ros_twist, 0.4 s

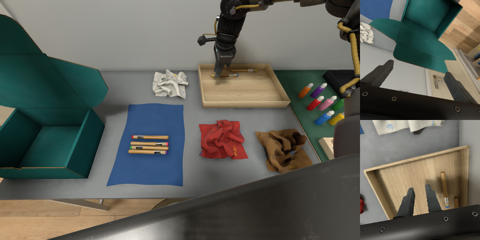R 609 -305 99, 10 -2 -100, 97 -22 10, 24. L 471 286 466, 40 13 -91, -3 99 13, 110. Base. Head -14 55. Camera 120 -18 512, 56 -14 -82, -24 -97 0

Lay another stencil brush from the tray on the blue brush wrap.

right_twist: {linear: {x: 0.103, y: -0.138, z: -0.004}, angular: {x: -0.02, y: -0.05, z: 0.03}}
right_gripper: {position: 0.024}
left_twist: {linear: {x: 0.000, y: 0.000, z: 0.000}, angular: {x: 0.00, y: 0.00, z: 0.00}}
left_gripper: {position: 0.110}
cmd_vel: {linear: {x: 0.000, y: 0.000}, angular: {z: 0.000}}
head: {pan: 0.00, tilt: 0.00}
